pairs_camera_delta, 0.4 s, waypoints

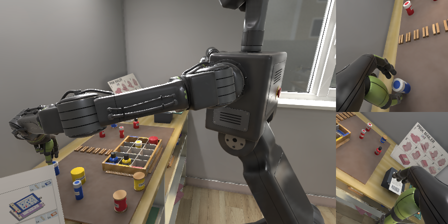R 140 -134 1145, 1 94 33, -97 -7 22, 96, tips 15 -12 123, 21 106 124, 4 106 125, -13 107 122, -28 104 102. L -448 182 759, 0 94 33, 30 32 -90, 41, tips 15 -19 125, 24 -75 125, 6 -74 125, -10 -40 66, -22 -40 59. Base. Camera 1301, 0 -94 -33

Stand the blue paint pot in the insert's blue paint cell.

R: position x=+0 y=+0 z=+0 rotation rx=-0.1 ry=+0.0 rz=+0.0 | L: position x=+0 y=+16 z=+6 rotation rx=-0.1 ry=+0.0 rz=+0.2 grip=-12 thumb thumb_x=+0 thumb_y=-7 thumb_z=+0 index index_x=+0 index_y=+6 index_z=+0 middle middle_x=+0 middle_y=+6 middle_z=+0 ring ring_x=+0 ring_y=+0 ring_z=+0 little little_x=+0 little_y=+0 little_z=+0
